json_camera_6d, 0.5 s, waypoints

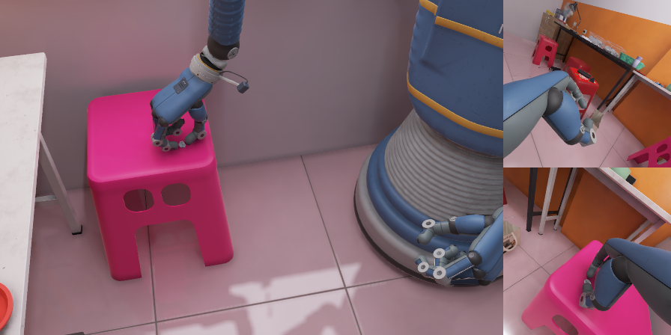R -195 -65 1517, -3 67 75, -90 31 -31, 6, tips 29 52 176, 32 99 179, 11 70 120, -19 65 107. L 365 184 1196, -85 16 51, 27 -69 67, 19, tips 29 -44 176, 31 -106 178, 11 -71 119, -18 -65 107. Camera 1573, -1 -65 -76
{"right": {"position": [-0.195, -0.065, 1.517], "rotation": [0.434, 0.679, -0.591, -0.900, 0.308, -0.307], "gripper": 0.006, "thumb": [0.029, 0.052, 0.176], "index": [0.032, 0.099, 0.179], "middle": [0.011, 0.070, 0.120], "ring": [-0.019, 0.065, 0.107]}, "left": {"position": [0.365, 0.184, 1.196], "rotation": [-0.460, -0.702, -0.544, 0.267, -0.694, 0.669], "gripper": 0.019, "thumb": [0.029, -0.044, 0.176], "index": [0.031, -0.106, 0.178], "middle": [0.011, -0.071, 0.119], "ring": [-0.018, -0.065, 0.107]}}

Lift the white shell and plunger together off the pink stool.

{"right": {"position": [-0.194, -0.063, 1.519], "rotation": [0.435, 0.683, -0.586, -0.900, 0.307, -0.309], "gripper": 0.001, "thumb": [0.029, 0.056, 0.176], "index": [0.032, 0.095, 0.178], "middle": [0.011, 0.070, 0.120], "ring": [-0.019, 0.065, 0.106]}, "left": {"position": [0.365, 0.184, 1.196], "rotation": [-0.459, -0.702, -0.545, 0.267, -0.694, 0.669], "gripper": 0.018, "thumb": [0.029, -0.044, 0.176], "index": [0.030, -0.106, 0.178], "middle": [0.011, -0.071, 0.120], "ring": [-0.018, -0.065, 0.107]}}
